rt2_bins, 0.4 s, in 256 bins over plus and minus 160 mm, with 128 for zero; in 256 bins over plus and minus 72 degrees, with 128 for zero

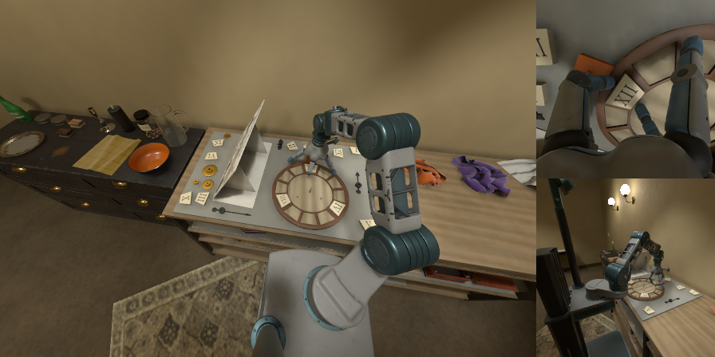R 593 56 867, -1 0 -100, -98 21 1, 55, tips 0 -37 157, 111 0 149, 0 38 158, -112 0 148. Base. Head 10 55. Camera 11 175 1557, 57 9 -82, 17 -99 0

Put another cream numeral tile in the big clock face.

0 145 129 145 128 128 119 166 128 128 128 134 128 123 128 128 128 124 128 124 128 128 128 128 128
